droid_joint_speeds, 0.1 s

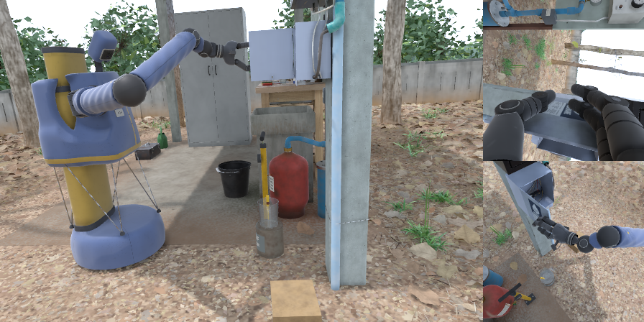R joints 97 46 -65 111 -55 -38 120, 940 -125 1098, 93 30 -20, 19 6 98, 25, tips 0 -26 177, 15 23 178, -15 20 178. Torso joints 335. Camera 1035 -1832 1055, -12 96 -27, 99 11 -7

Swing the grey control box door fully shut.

[-0.05, 0.21, 0.05, -0.09, 0.08, 0.09, -0.17, 0.84, 0.000, 0.000, 0.000, 0.000, 0.000, 0.000, 0.000, 0.013, 0.000, -0.007]
